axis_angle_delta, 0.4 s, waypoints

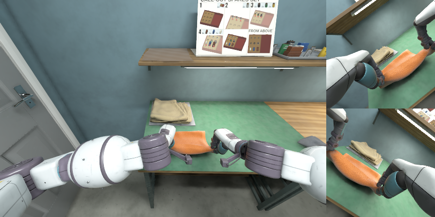R 581 -252 895, 24 1 -97, 97 6 24, 0, tips 21 46 154, 28 66 156, 5 63 155. L 590 -25 913, 24 -4 -97, -95 17 -24, 0, tips 20 -47 154, 27 -60 154, 6 -65 156. Base. Head 0 37. Camera 224 0 1402, 80 0 -60, 0 -100 0

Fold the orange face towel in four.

right position: 3.4 0.1 0.5; rotation: -0.28 0.88 0.37 1.8; thumb: 0.3 2.5 -0.9; index: 0.0 -2.0 -0.8; middle: 0.1 -0.7 -0.4
left position: 2.4 0.4 -0.1; rotation: 0.01 0.83 0.56 2.4; thumb: 0.4 -2.5 -0.9; index: 0.1 1.3 -0.6; middle: 0.1 1.0 -0.6
base: 0.0 0.0 0.0
